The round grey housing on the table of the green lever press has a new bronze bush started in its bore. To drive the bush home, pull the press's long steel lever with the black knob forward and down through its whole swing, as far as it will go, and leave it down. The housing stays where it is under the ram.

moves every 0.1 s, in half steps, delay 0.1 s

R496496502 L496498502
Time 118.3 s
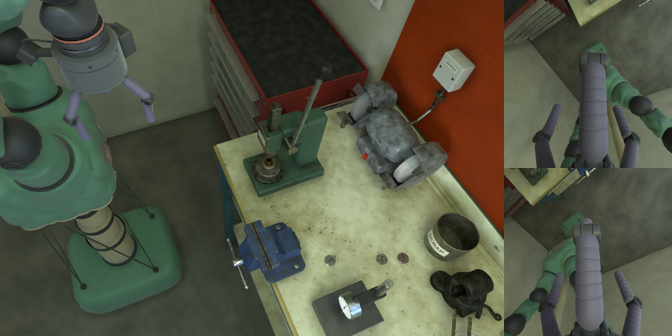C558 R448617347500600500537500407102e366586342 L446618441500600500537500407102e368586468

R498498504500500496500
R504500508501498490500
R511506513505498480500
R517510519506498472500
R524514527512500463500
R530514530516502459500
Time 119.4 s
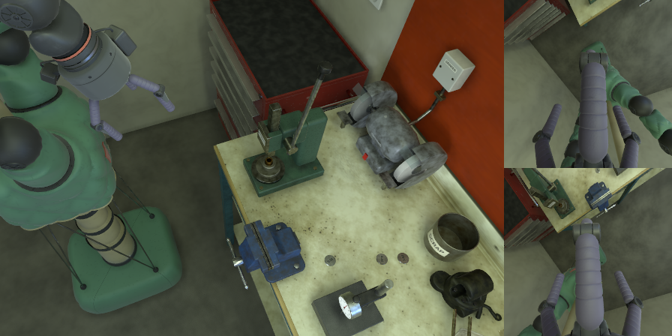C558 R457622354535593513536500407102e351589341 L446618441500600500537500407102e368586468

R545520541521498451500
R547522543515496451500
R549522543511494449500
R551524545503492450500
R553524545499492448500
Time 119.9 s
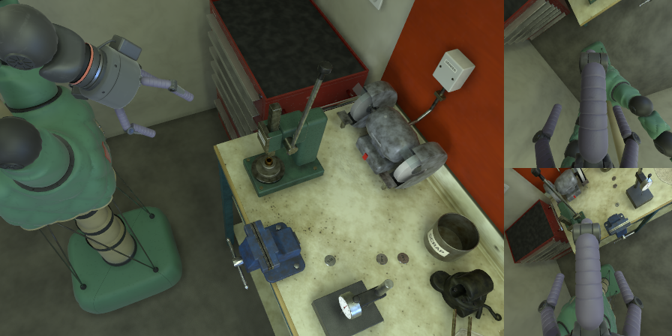C558 R466627362561575525538500407102e342591344 L446618441500600500537500407102e368586468

R555524547493492448500
R557526551489492451500
R563528554487492451500
R568532558485492451500
R576534563485492451500
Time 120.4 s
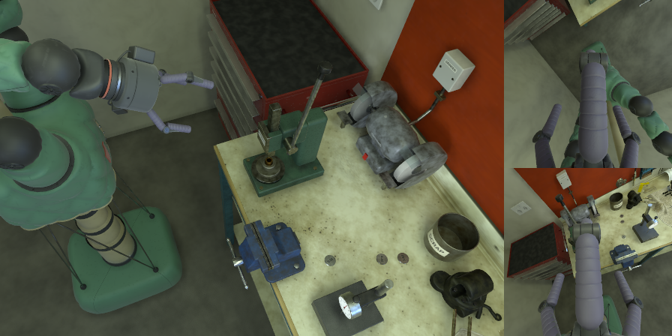C558 R478632371581553526540483410102e342593343 L446618441500600500537500407102e368586468

R584536569483494451500
R595538572483494451500
R601540578485492451500
R607540580489486453500
R609538583491480456500
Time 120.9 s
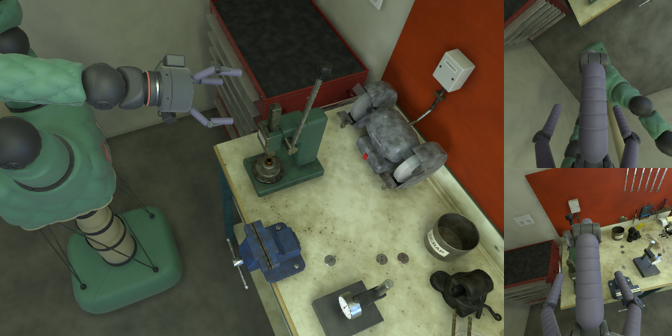C558 R493639382592531526536464414102e360592344 L446618441500600500537500407102e368586468

R609538583494478464500
R611536581497482476500
R615536577497488486500
R621532573
R618528567
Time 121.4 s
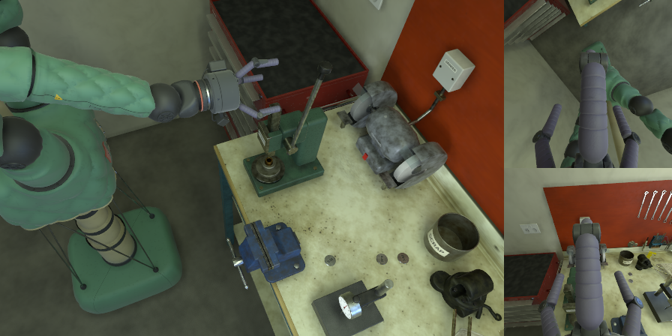C558 R518647398593510535535451420102e391595350 L446618441500600500537500407102e368586468

R610524559
R597518550
R583512543
R566506534 L494496500
R550504525
